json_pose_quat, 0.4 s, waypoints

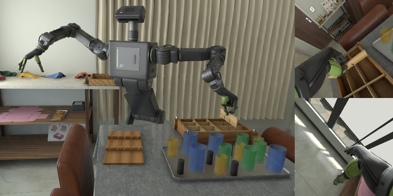R 354 -524 1008, 0 0 -100, 78 -63 0, 96, tips 15 -12 123, 21 106 124, 4 106 125, -13 107 122, -28 104 102. L 219 637 873, 0 4 -100, 41 -91 -4, 0, tips 16 -40 123, 22 -56 124, 4 -55 123, -10 -40 66, -21 -39 60. Base. Camera 1454 669 1219, -91 -35 -24, -37 93 4
{"right": {"position": [0.354, -0.524, 1.008], "rotation": [0.001, 0.901, 0.433, 0.001], "gripper": 0.096, "thumb": [0.015, -0.012, 0.123], "index": [0.021, 0.106, 0.124], "middle": [0.004, 0.106, 0.125], "ring": [-0.013, 0.107, 0.122], "little": [-0.028, 0.104, 0.102]}, "left": {"position": [0.219, 0.637, 0.873], "rotation": [0.019, -0.977, -0.211, -0.004], "gripper": 0.000, "thumb": [0.016, -0.040, 0.123], "index": [0.022, -0.056, 0.124], "middle": [0.004, -0.055, 0.123], "ring": [-0.010, -0.040, 0.066], "little": [-0.021, -0.039, 0.060]}, "base": [0.000, 0.000, 0.000]}

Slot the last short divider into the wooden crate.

{"right": {"position": [0.355, -0.524, 1.008], "rotation": [0.000, 0.901, 0.435, 0.000]}, "left": {"position": [0.220, 0.634, 0.860], "rotation": [0.027, -0.976, -0.216, -0.014], "thumb": [0.016, -0.048, 0.120], "index": [0.022, -0.052, 0.123], "middle": [0.004, -0.051, 0.121], "ring": [-0.010, -0.040, 0.065], "little": [-0.021, -0.039, 0.059]}}
